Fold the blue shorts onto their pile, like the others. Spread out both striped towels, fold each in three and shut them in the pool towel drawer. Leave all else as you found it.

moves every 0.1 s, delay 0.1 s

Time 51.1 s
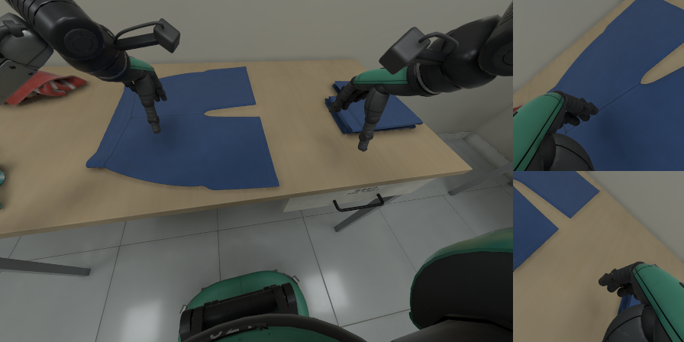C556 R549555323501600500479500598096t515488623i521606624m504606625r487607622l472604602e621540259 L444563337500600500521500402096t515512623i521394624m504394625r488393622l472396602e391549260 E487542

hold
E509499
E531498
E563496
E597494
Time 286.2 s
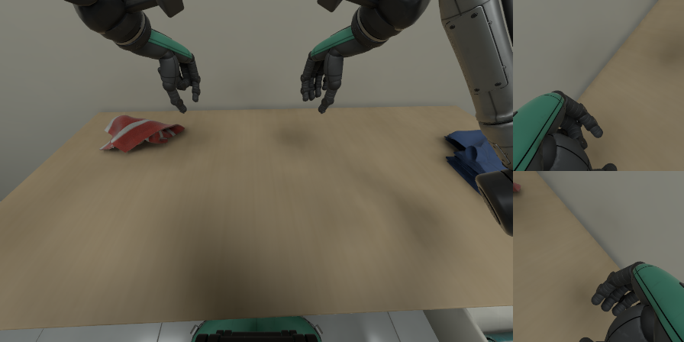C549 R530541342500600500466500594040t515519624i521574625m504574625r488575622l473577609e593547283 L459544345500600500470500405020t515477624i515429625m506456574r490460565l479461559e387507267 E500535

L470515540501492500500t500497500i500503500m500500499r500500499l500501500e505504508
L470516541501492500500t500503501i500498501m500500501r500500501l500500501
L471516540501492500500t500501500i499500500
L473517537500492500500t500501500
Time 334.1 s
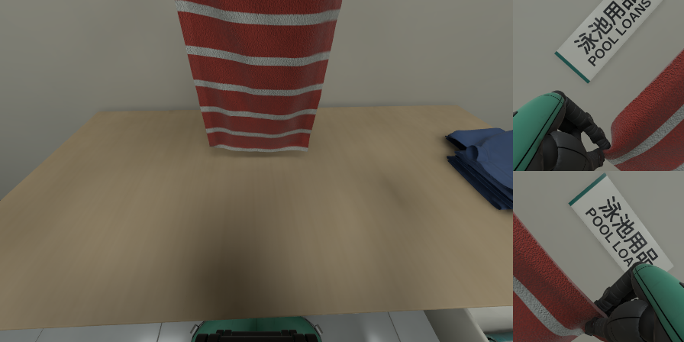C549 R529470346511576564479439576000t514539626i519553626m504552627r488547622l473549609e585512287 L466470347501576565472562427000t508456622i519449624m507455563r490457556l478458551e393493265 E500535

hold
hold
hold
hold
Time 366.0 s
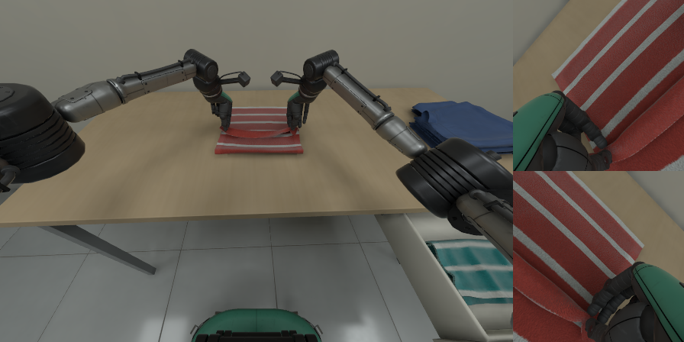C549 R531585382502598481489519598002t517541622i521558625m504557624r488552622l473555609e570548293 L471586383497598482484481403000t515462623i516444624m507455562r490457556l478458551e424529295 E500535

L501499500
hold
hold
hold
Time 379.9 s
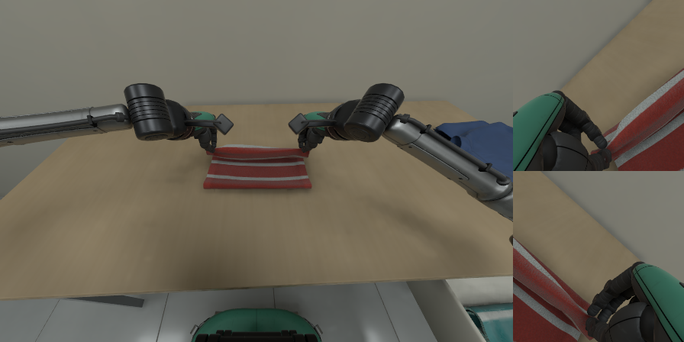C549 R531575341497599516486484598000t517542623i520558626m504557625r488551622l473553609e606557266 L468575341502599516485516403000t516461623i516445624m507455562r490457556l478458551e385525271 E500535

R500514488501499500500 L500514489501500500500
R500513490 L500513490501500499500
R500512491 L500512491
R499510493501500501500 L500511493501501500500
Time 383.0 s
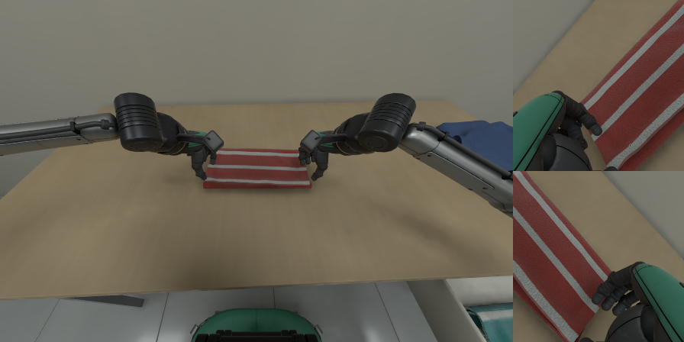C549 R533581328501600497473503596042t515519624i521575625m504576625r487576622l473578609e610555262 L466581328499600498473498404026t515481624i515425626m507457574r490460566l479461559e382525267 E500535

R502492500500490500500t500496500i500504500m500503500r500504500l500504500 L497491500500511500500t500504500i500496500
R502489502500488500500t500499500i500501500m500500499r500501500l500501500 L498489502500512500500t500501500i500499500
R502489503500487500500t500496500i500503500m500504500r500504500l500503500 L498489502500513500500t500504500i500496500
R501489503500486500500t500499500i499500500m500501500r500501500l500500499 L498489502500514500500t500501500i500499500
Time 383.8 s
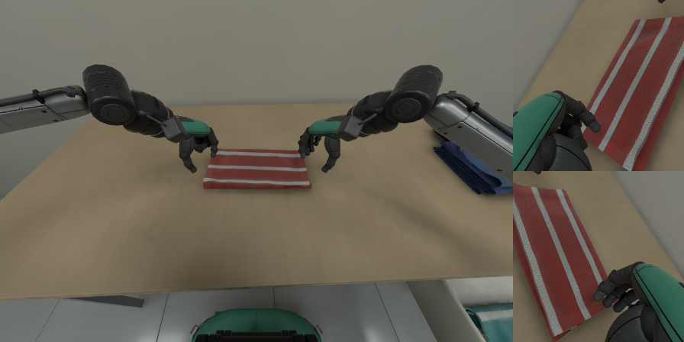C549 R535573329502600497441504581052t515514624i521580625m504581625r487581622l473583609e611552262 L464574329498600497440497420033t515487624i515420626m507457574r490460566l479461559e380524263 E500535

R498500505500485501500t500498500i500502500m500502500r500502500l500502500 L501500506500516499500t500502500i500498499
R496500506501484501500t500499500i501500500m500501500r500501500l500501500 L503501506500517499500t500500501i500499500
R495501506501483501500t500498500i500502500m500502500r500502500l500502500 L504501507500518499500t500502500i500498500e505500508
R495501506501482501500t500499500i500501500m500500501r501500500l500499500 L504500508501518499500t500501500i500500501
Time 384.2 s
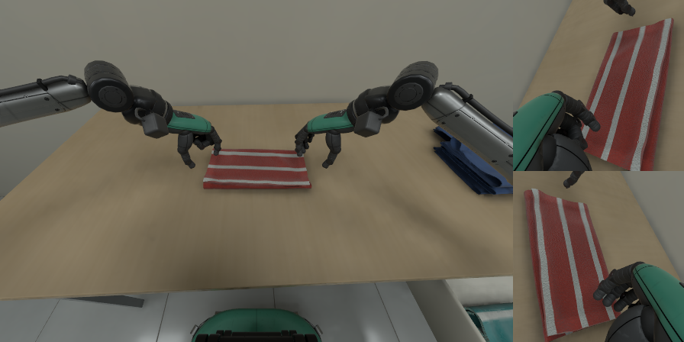C549 R534573331502600498424503565055t515512624i521582625m504582625r487582622l473585609e610553263 L465574331498600498423497436036t515488624i515418625m507457574r490460566l479461559e380525265 E500535

R495501507500482500500t500498500i500502500m500502500r500501500l500501500 L504500509501519499500t500502500i500499501
R494500508500482501500t500499500i500501500m500501500 L505500509501519499500t500501500i500499500
R493501508501482501500t500498500i500501500r500502500l500502500 L505501509501519499500t500501500i500498500
R493502508501483501500t500499500r500501500 L505501509501518499500
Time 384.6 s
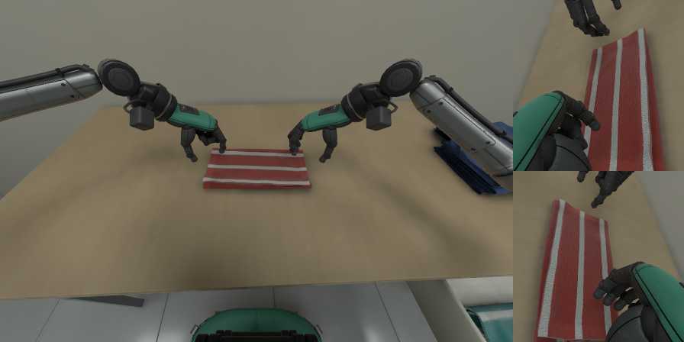C549 R531573335501600499408501539058t515511624i521583625m504583625r487583622l473586609e604554270 L467574335499600499407499462038t515490625i515417626m507457574r490460566l479461559e385526271 E500535

R493501508501484501500t500499500i500501500m500501500r500502500l500501500 L505501509500517499500t500501500
R494501508501485501500r500501500 L506500509500516499500i500499500
R494501507500487501500t500499500i500502500m500502500r500501500l500501500 L505501508500515499500t500501500
R494501506500488500500i500501500m500501500l500499500 L505501507501513499500t500502500i500499500e512500512
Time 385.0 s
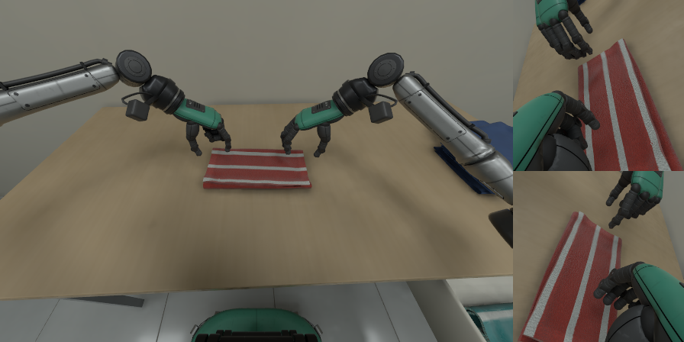C549 R529574338500600500402500519060t515510624i521584625m504584625r488585622l473587609e600555274 L469574339500600500401500484040t515491625i515415626m507457574r490460566l479461559e389528275 E500535

R495501505501490500500t500498500i500501500m500501500r500501500l500501500 L504501506501510499500
R496501503501492500500m500501500 L503500505500508499500t500501500
R498500502500495500500 L502500503500506500500
hold
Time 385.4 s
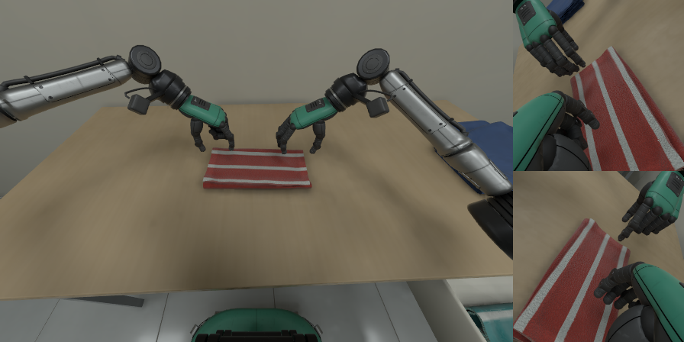C549 R526575340499600500400499503063t515508624i521585625m504586625r488586622l473588609e594555278 L471575342502600500400502501042t515492625i515415626m507457574r490460566l479461559e394529280 E500535

hold
hold
hold
R497506499 L502506499
R494513497 L505513498
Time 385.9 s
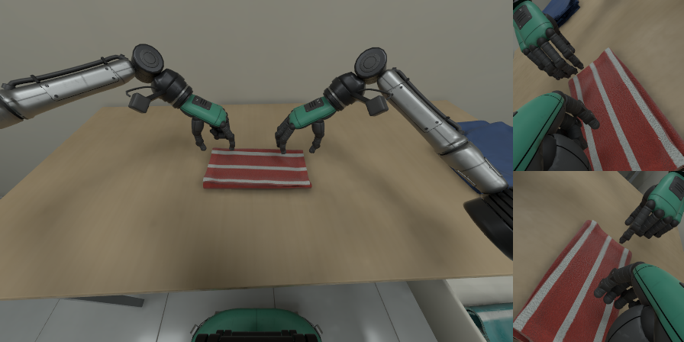C549 R526575340499600500400499502063t515508624i521585625m504586625r487586622l473588609e594555279 L471575342502600500400502502042t515492625i515415626m507457574r490460566l479461559e394529280 E500535

R491518496e501505497 L507519497
R491520496 L508520497
R493519497 L507520497
R495517498 L505517498
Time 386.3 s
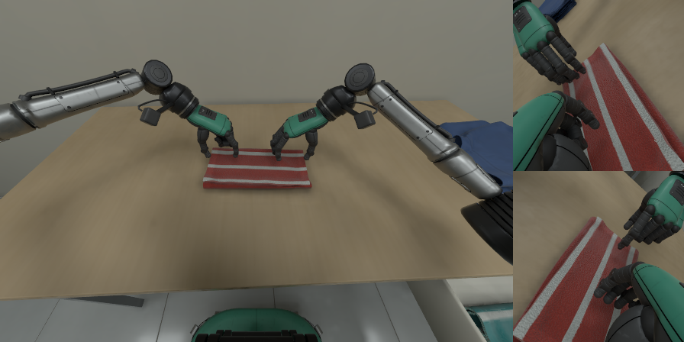C549 R523581339499600500400499502063t515508624i521585625m504586625r487586622l473588609e594557277 L474582341502600500400502502042t515492625i515415626m507457574r490460566l479461559e395532281 E500535

R497513499 L502514498
R499511499 L501511499
R500509499 L500510500
R500508500 L500508500
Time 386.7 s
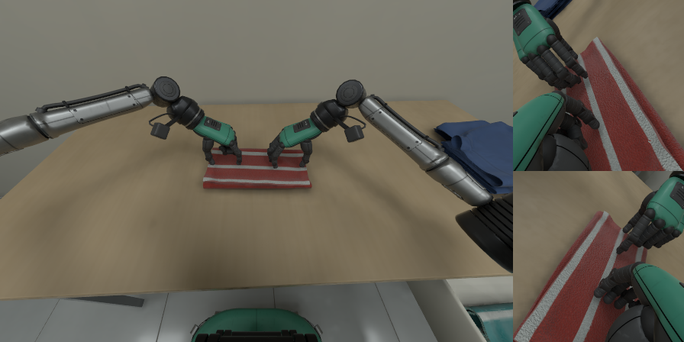C549 R522588339499600500400499502063t515508624i521585625m504586625r488586622l473588609e594560276 L475589340502600500400502502042t515492625i515415626m507457574r490460566l479461559e396535281 E500535

R500506500 L500506500
R500504500 L500504500
Lt500495500i500504500m500500499r500500499l500500499
Lt500490500i501509500m500500497r500500497l500500497
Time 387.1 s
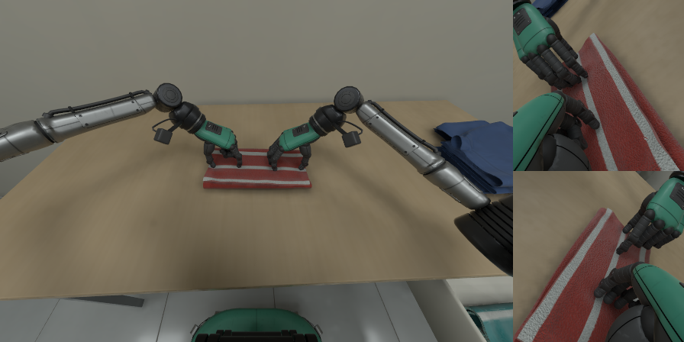C549 R522590339499600500400499502063t515508624i521585625m504586625r487586622l473588609e594561276 L475591341502600500400502502041t515492625i515415626m507457574r490460566l479461559e396536281 E500535

Ri500501500 Ll501500497
Lm500500497r500500497
Lt500495499i500505499m500500497r500500497l501499498
Lt500497499i500504499m500500497l500500498
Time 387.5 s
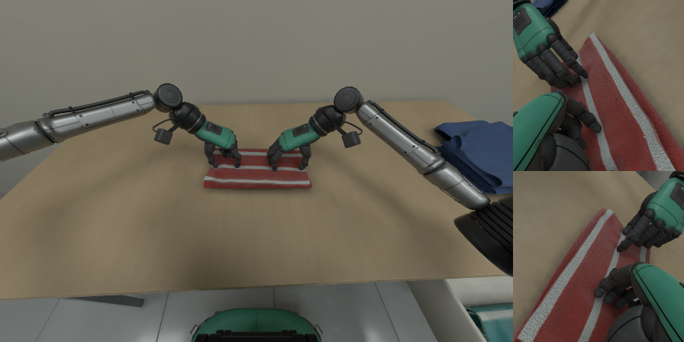C549 R522590339499600500400499502063t515508624i521586625m504586625r487586622l473588609e594561276 L475591341502600500400502502031t515485625i516421626m507457571r490460563l479461556e396536281 E500535

Lm500499498r500499498l500499499
Rt501501501 L499501500m500499500r500499500
R500502500 Lm500500502r500499501l500500501
L500501500r500500502l500501502
Lm500500502l500501502
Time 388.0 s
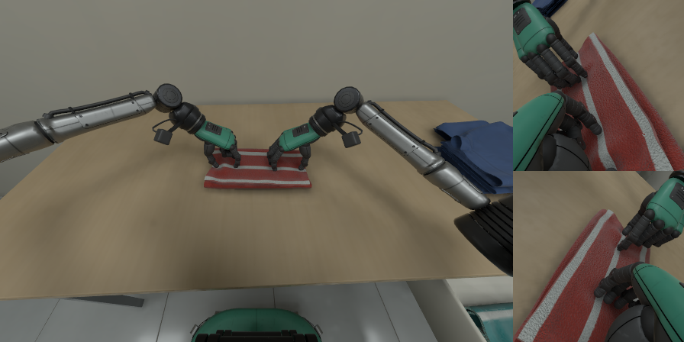C549 R522591339499600500400499502063t515508625i521586625m504586625r487586622l473588609e594561276 L475591341502600500400502502027t515482624i515424625m507456569r490459561l479460555e396536281 E500535

Ri500499500m500499500r500497500l500496500 Li500500501m500500502r500500502
Rt500506500i500496500m500498500r500495500l500494500 Lt500500501l500500501
Rt500512499i500493500m500496500r500495500 Lm500500502l500500501
Rt501514499i500493500 L500501500t500499501i500501500r500500501
Rt501509499i500494500m500495500r500496500l500497500 L500502500
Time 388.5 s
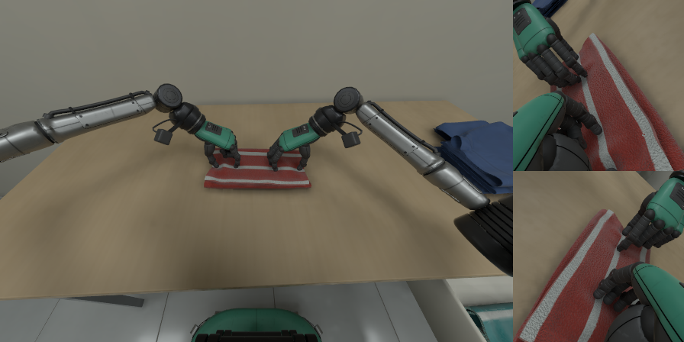C549 R522591339499600500400499502054t515514625i521582625m504584625r488581622l473582609e594561276 L475591341502600500400502502027t515482624i515424626m507456572r490459564l478461557e396536281 E500535

Ri500494499m500493499r500493500l500494500 Li500502500l501500501
R501501500t500501500r500493500l500493500 Lt501498500
Ri500496500m500495500r500494500l500495500
Rt500499500m500496500r500496500l500497500
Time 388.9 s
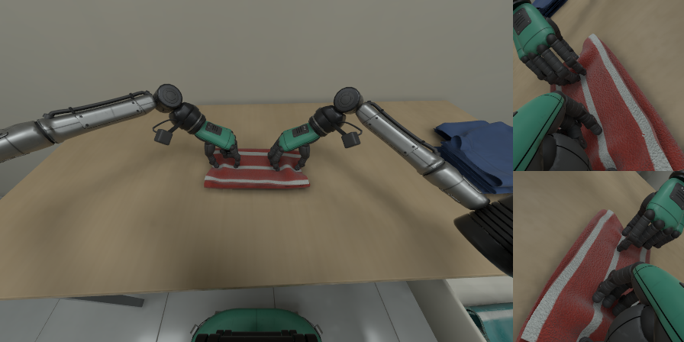C549 R522591339499600500400499502043t516519624i521577625m504579625r488574622l473576609e594561276 L475591341502600500400502502027t515482625i515424626m507456573r490459564l479461558e396536281 E500535

Rr500497500l500497500 Li500502499
Rt500498500i500499500m500498500r500499500l500499500 Lt500499500m500500501r500500501
R499501500t500495500i500503500m500502500r500505500l500505501 L501502500t500503500i500498500l500500501
Rt500494500i500504500m500503500r500509500l500507500 L502502500t500504500i500496500m500500501
R498501500t500494500i500505500m500504500r500509500l500508500 L503502500t500505500i500495500r500500501
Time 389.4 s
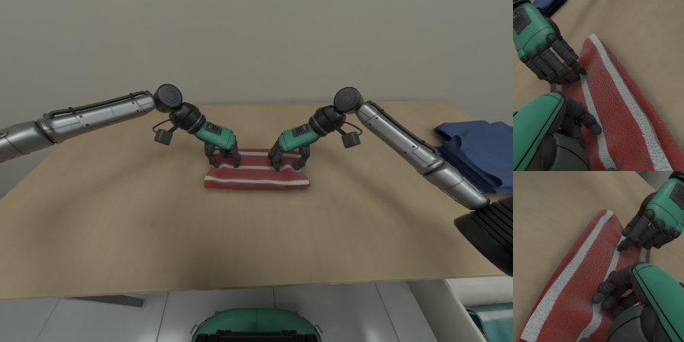C549 R521591339499600500400499502045t515517624i521577625m504578625r488574622l473577610e594561276 L475591340502600500400502502028t515483625i515424625m507456573r491459565l479461559e396536282 E500535

R497501500t500498500i500502500m500501500r500503500l500503499 L503502500t501502500i500497500e502497502
R496501500 L503502500
R496501501t500503500r500495500l500496500 L503501500t501495499i500503500
R496501501t500512499i500495500m500498500r500495500l500495500 L504501500t501488498i501509499m500500499r499500498l500500499
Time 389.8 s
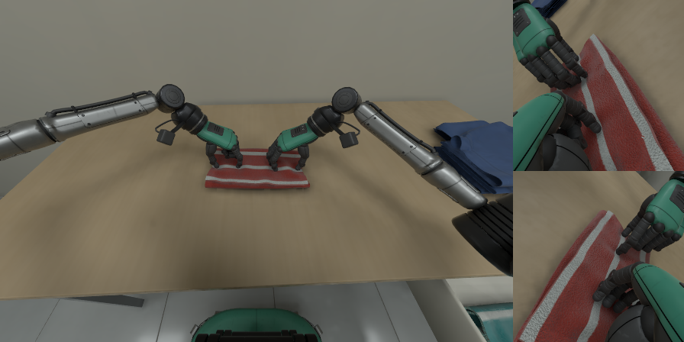C549 R520591339499600500400499502051t515513624i521579625m504579625r488579622l473581609e593561277 L476591341501600500400501502033t515487625i515422625m507456574r491459566l479461559e396535282 E500535

R496501500t501522497i500490499m500496500 L504501500t502479496i502517497m500500497r499500497l500500497
R496501500t502529493i500485498m500493499r500498500 L504501500t502471493i503526493
R496501500t502525493i500486497m500492499r500496500l499496500 L504501500t502475493i503523493m500500497r500500497l501500497
R497501500t501515496i500489498m500492499r500494500l499494500 L503501500t501486497i501513497m500500497r500500497
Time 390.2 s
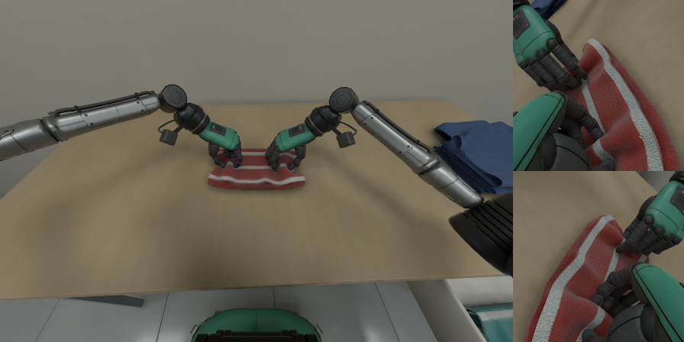C549 R519591339499600500400499502025t516533621i521570625m504575624r488575622l473576609e592561277 L478591340502600500400501502007t516468621i517437623m507456571r490460563l479460557e397535282 E500535

R497501500t501509498i499490498m500493499r500493500l500493500 L503501500t501491498i501509498m500500497l501499498
Rt501504500i499492499r500494500l500494500 L503501500t500494499i500506499m500500497r500500497l500500498
R498501500m500495500r500495500l500495500 L503501500t500494499m500500497l500500498
R498501500t501503500i500494499r500496500 Lt500497500i500503500m500500497r500499497l500500498
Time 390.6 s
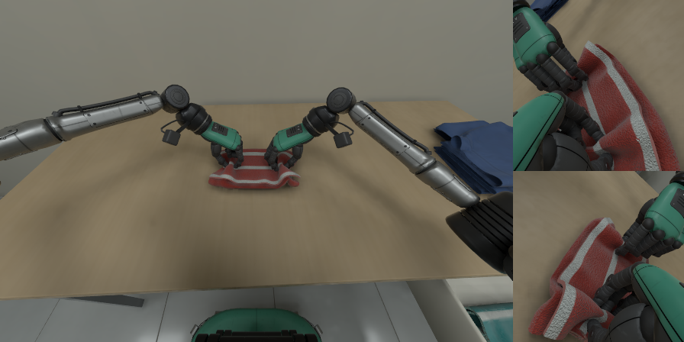C549 R518591339499600500400499502012t515540621i521565624m504569624r488568622l472569609e592561277 L479591340502600500400502502004t516466622i517439623m507456567r490460560l479460554e398535283 E500535

Rt501500500i500496499m500497500r500496500l500497500 L502501500t500498500i500501500m500500497l500499498
Rt501499501i500497500 Lt500499501i499500501m500499499l500499499
Rt500497501i500499500m500499500r500497500l500498500 Lt500500501i499499501m500500501r500499501l500500501
Rt500499501i500498500
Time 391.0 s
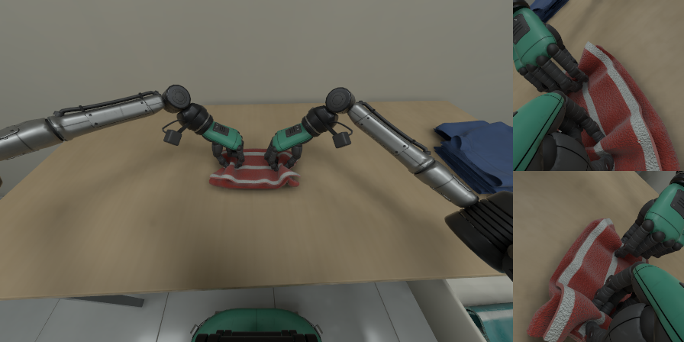C549 R517591339499600500400499502014t516536622i521564625m504566624r488563622l472565609e591561278 L479591340502600500400502502006t515468624i516438625m507456564r490459557l478459552e398535283 E500535

Rl500499500 Lt500501500i500499500m500500502r500500503
R499501500t500503500i500497500m500498500l500499500 Lt500499500i500501500m499500509r500501508l501501507
Rt501512496i500493498m500496499 Lt500497499i500503499r500501507l501501506
Rt502521492i500488496m500493498r500498499l500499500 Lt501486496i502513496m500500504r500500502l500500503
